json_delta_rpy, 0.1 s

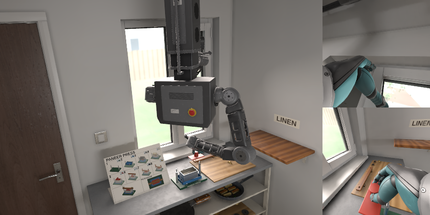R 216 14 181, 35 41 -84, 76 -65 0, 25, tips 15 26 124, 24 66 126, 6 65 125, -10 42 56. L 463 116 971, 85 52 13, 36 -36 -86, 96, tips 15 12 123, 21 -106 124, 4 -106 125, -13 -107 122. Base. Camera -1213 -425 982, 86 42 -28, 42 -90 -7

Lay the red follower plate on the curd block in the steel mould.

{"right": {"position": {"x": -21.8, "y": 6.3, "z": 0.8}, "rotation": {"roll": 0.2, "pitch": 0.0, "yaw": 0.0}, "grip": 0.10}}
